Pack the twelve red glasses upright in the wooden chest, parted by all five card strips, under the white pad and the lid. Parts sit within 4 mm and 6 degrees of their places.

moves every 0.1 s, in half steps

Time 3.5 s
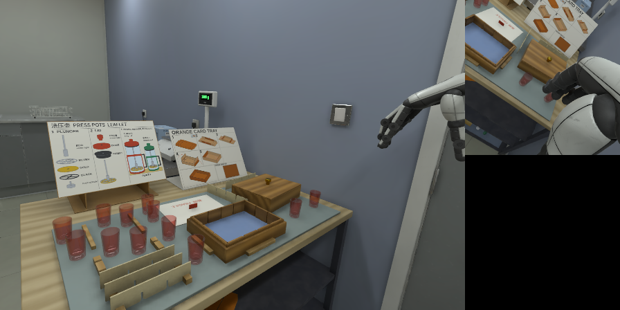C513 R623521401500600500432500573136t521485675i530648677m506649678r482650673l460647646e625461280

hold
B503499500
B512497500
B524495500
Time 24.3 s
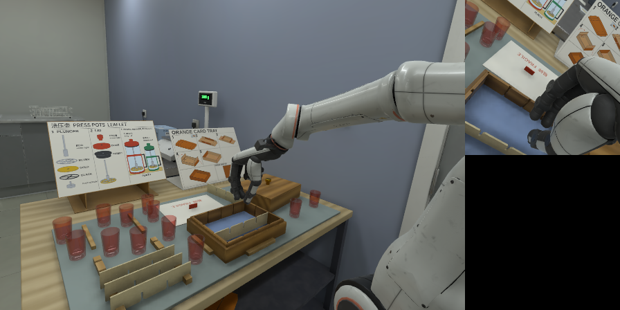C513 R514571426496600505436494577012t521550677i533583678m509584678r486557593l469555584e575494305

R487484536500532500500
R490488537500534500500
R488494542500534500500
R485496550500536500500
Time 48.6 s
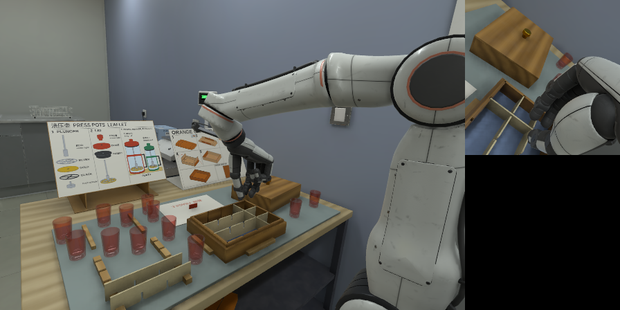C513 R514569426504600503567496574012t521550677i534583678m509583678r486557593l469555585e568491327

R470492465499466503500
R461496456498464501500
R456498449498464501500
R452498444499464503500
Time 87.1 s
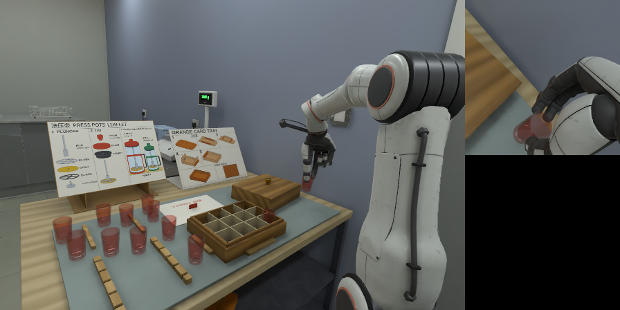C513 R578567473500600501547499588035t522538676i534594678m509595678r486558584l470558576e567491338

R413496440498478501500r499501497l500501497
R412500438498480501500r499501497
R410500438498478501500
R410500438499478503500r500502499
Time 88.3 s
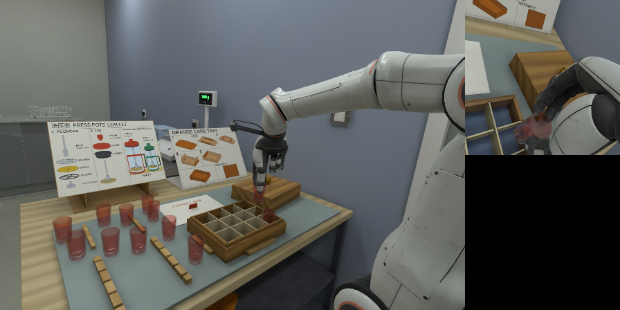C513 R527567439500600501507499600035t522538676i534594678m509595678r486560580l469559573e575493312

hold
R500500500
hold
hold
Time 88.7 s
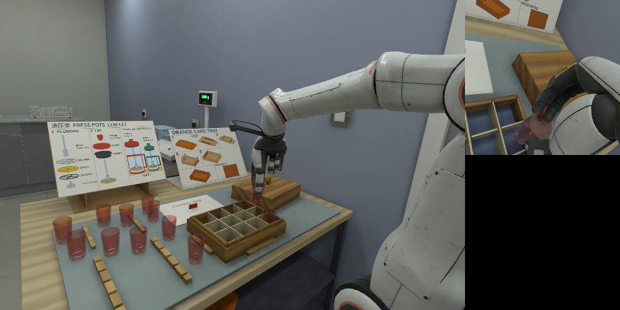C513 R526567438500600501507499600035t522538676i534594678m509595678r486560580l469559573e575493312

R500506500501500497500
R498516501501500493500
R497534499501500493500
R500548500
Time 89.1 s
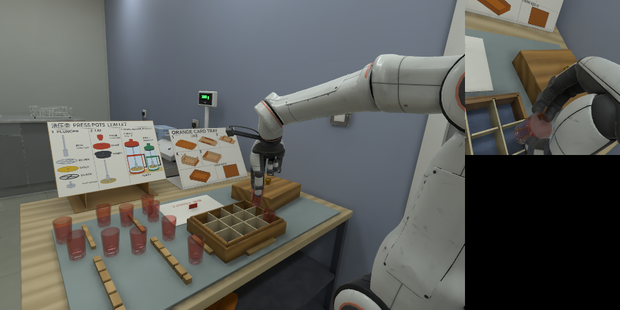C513 R526571438503600501507499600035t522538676i534594678m509595678r486560580l469559573e575492314

R500554500
R500554500502500499500
R501542497
R501528497
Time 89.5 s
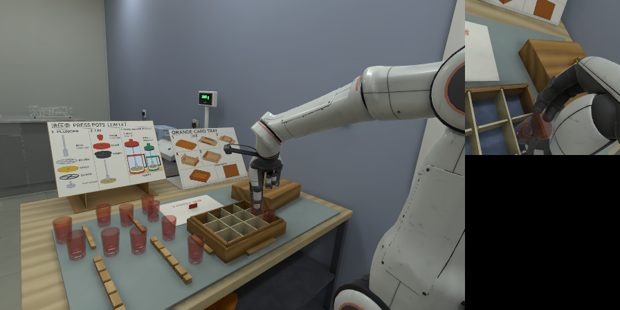C513 R526582438504600502507498600035t522538676i534594678m509595678r486560580l469559573e574492316

R500516500
R500512500
R502506499
hold
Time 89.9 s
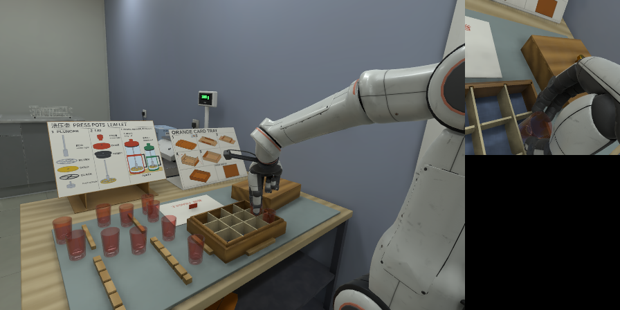C513 R526585438504600502507498600035t522538676i534594678m509595678r486560580l469559573e573492316

hold
Rt500512498r500501499
Rt500509498i500497499m500494498
R500498500t500503500i500499500m500498500
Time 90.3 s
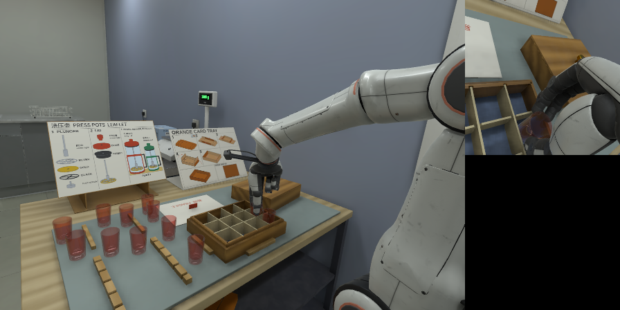C513 R526585438504600502507498600036t522537676i534594678m509595678r486561580l469559572e573492316

Rt500499500i500501500m500501500r500499500
R500498500i500502500m500501500
Rt500499500i500502500m500502500
Rt500498500i500503500m500502500
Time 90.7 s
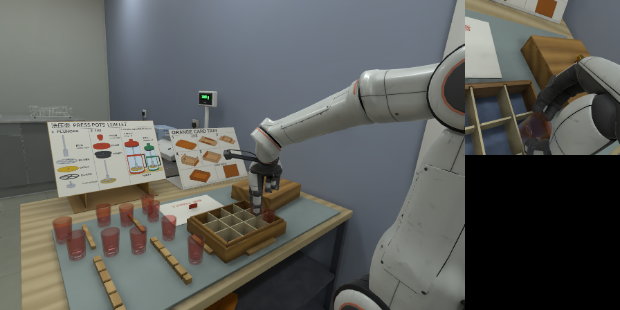C513 R526585438504600502507498600040t522536677i534597678m509597678r486560580l469559573e573492316

Rt500496500i500504500m500505500r500500502l500499502
Ri500504500r500499502l501497504
Rr500498508l501497507
R500496500r500498506l500499505
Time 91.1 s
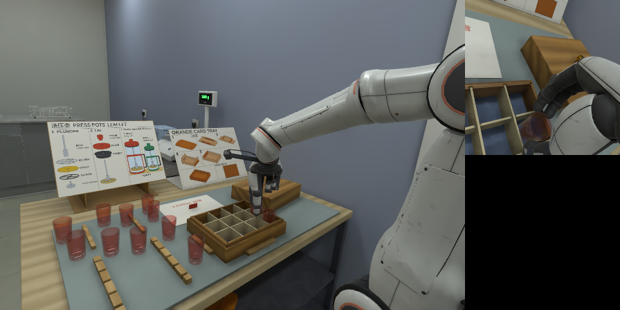C513 R526585438504600502507498600048t522532677i534601678m509601678r486558586l469556578e573492316

R500484500l500500503
R500468500r500500503l501500502
R497446499l501500502
R491430495r500500503l501500502
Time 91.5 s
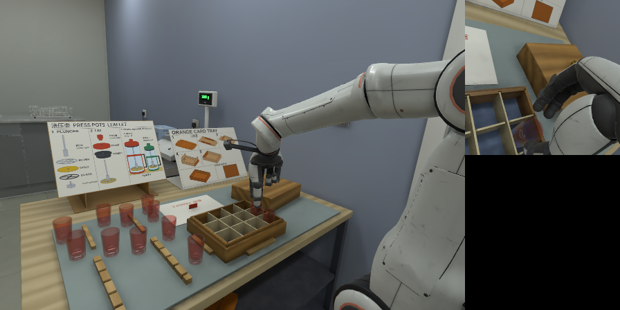C513 R526576438504600502507497600048t522532677i534601678m509602678r486558590l470556581e574492315

R478424490r499500503l500500503
R462430484498498501500r499500503
R455452480498486501500r500500503l500500502
R452472479498474501500
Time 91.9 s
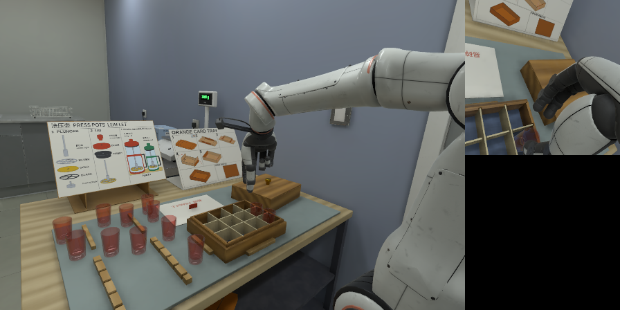C513 R517563434504600502500498600048t522532677i534601678m509602678r486557594l469556584e576492313

R441486473498466501500
R425492467496464502500
R414498463497464503500
R406500460497464503500
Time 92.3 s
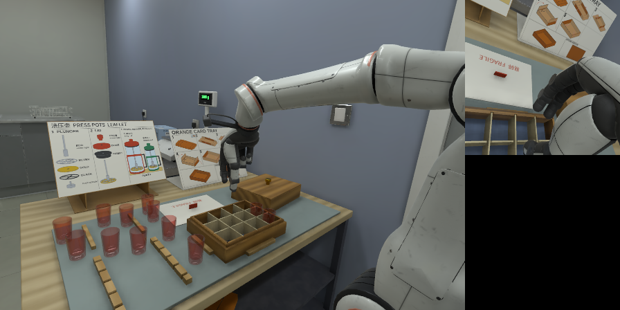C513 R500562427503600502473499596048t522532677i534601678m509602678r486558594l469556585e577492315

R406500458497464503500
R404500459497464503500
R404500459498464505500
R406504460498464505500
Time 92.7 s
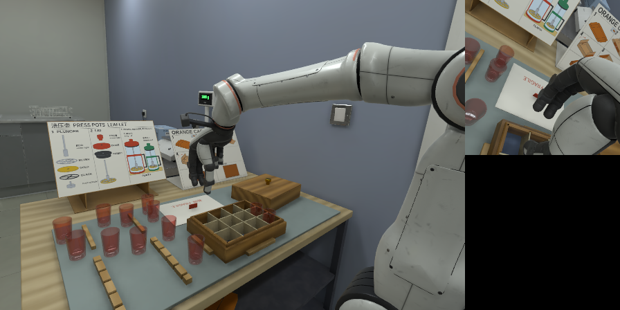C513 R479562418502600501448500586048t522532677i534601678m509602678r486558594l469556585e575492320

R420504465498464505500
R435510471497464503500
R444520476498472505500
R452534479498480505500
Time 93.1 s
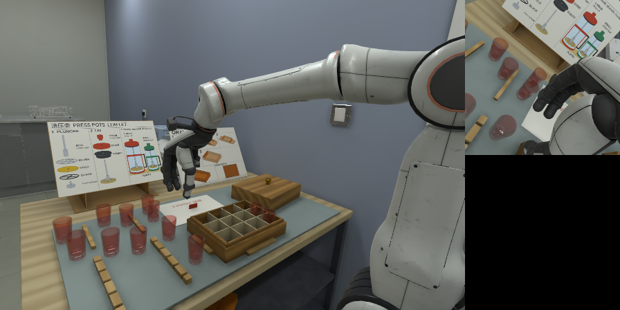C513 R465565412501600501430500571048t522532677i534601678m509602678r486558594l469556585e571491325

R459556481497490503500
R470572485
R483564492499500503500
R497542497
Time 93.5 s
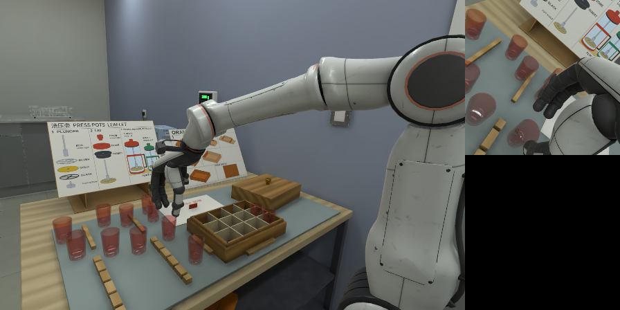C513 R459578409500600500428500569048t522532677i534601678m509602678r486558594l469556585e566491328

R503520501
hold
hold
hold
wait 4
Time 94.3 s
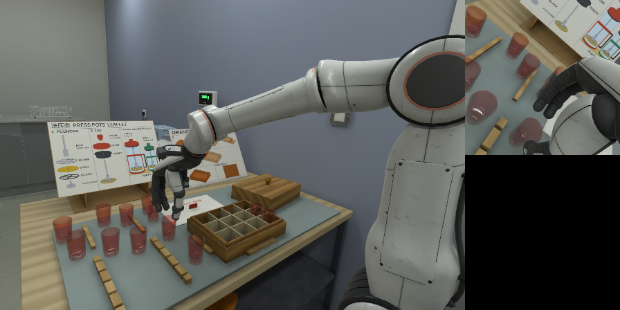C513 R459579409500600500428500569048t522532677i534601678m509602678r486558594l469556585e566491329

R502506499
R504516498
R503524501
R503526501t500503500i500498500m500496500
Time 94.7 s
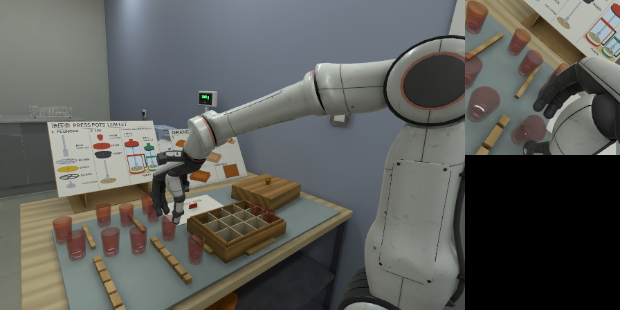C513 R459583409500600500428500569048t522532677i534601678m509601678r486558594l469556585e566491329

R502524499t500505500i500496500m500494500
R502520499t500505500m500494500
R502512499t500504500i500496500m500494499
Rt500499500i500496500m500499499
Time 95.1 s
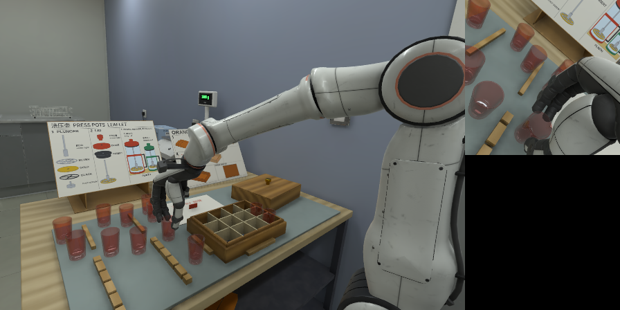C513 R459587409500600500428500569038t522536677i534596678m509595678r486558594l469556585e565491330

hold
Rt500503499i500501500m500498500
R502496499t500509498i499499499m500496499r500500497l501500498
R503484501r500500496l501501496
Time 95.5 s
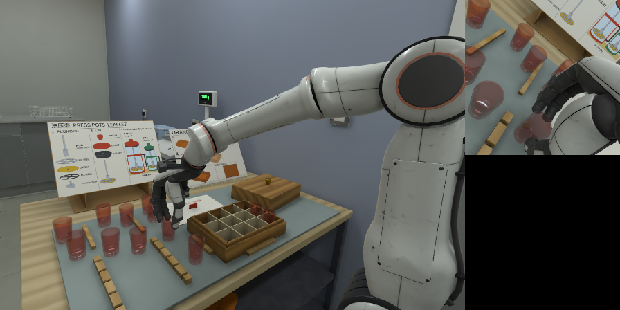C513 R459587409500600500428500569037t522537676i534596678m509595678r486558592l470556583e565491330

R503468501t500508499i499497500m500496499r500500496
R507448506t500508499m500495499r500500496l501501496
R515434509i500496499r500500496l501501497
R529428518t500509498m499494498r500500496l500501497
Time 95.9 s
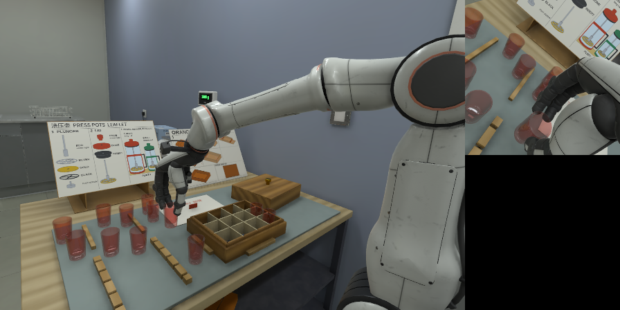C513 R461575411499600500428500569036t522537677i534595678m509594678r486558587l470557578e567491328

R542438527500498500500t500511498i500495499r500501496l500501497
R549456533500486500500t501512497m500493497r499501496l500501497
R550474535499472498500r499501496l500501497
R559486542499468498500r499501496l500501497
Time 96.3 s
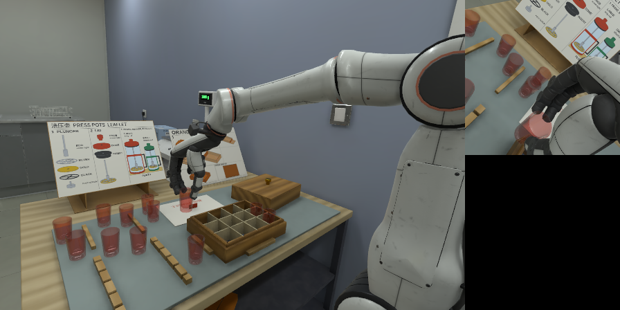C513 R472567418500600500419500559036t522538676i534595678m509594678r486558582l469559574e570491325

R574492551500470500500
R583496556500470500500r500502498
R583500556500470500500
R584502558499472498500
